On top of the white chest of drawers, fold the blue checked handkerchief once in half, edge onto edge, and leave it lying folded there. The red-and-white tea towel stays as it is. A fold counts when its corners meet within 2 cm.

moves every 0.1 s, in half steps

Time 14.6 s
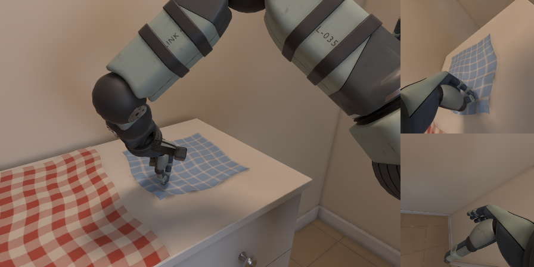C525 R624525428500600501516499599081t513490603i518589604m503590605r489590602e654481342 L482584375500600500474500403000t513464602i515456604m506462553r491464547e517491346

L518472540500506500500t499502502i499499502
L524478553500508500500t499500502
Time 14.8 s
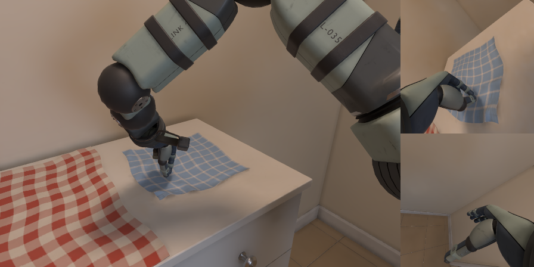C525 R624525428500600501516499599081t513490603i518589604m503590605r489590602e654481342 L484582380500600500472500404000t513467604i514453605m506464560r491466553e519489347

L529484561500508500500t500497501i500504500
L534490559500516500500t500499500
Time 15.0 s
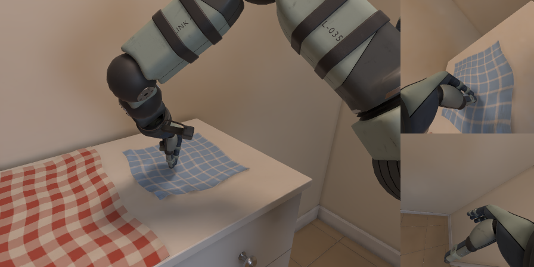C525 R624525428500600501516499599081t513490603i518589604m503590605r489590602e654481342 L486580387500600500470500405000t512466605i514454606m506463562r491466555e522489349

L532496548500520500500t501494498i501507498m500500499
L518498525t501489496i502512496m500500497r500500498
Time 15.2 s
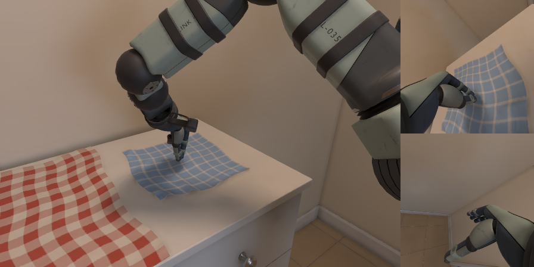C525 R624525428500600501516499599081t513490603i518589604m503590605r489590602e654481342 L489579391500600500464499407000t512466605i514455606m506463562r491466555e523490351

L507498505503504499500t501491497i502509497
Lt501495499i501505499m500500497r500500498
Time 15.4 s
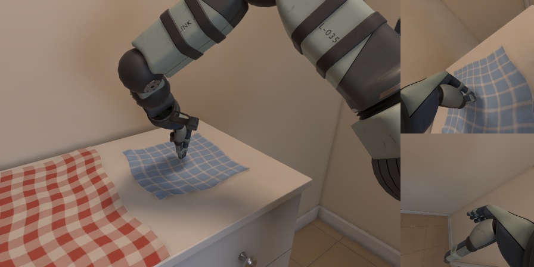C525 R624525428500600501516499599081t513490603i518589604m503590605r489590602e654481342 L490580394500600500461500408000t512465604i514457605m506463560r491466554e523490351

Lm500500497r500500498
Lr500500498
